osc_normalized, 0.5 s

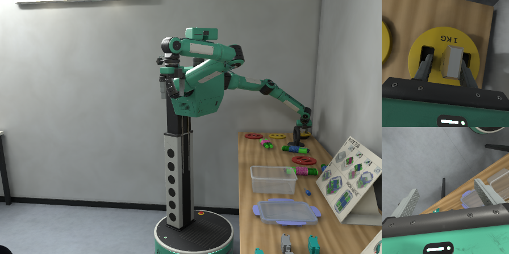R 346 -583 514, 0 0 -100, 0 100 0, 110. L 442 883 48, -25 44 -86, 87 49 0, 49. Base. Camera 1257 -1626 692, -60 77 -23, 79 61 -2

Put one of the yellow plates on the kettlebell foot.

[0.001, 0.002, 0.001, 0.000, 0.000, 0.000, -1.00, -0.001, 0.002, 0.045, 0.000, 0.000, 0.000, -0.12, 0.000, 0.000, 0.000]
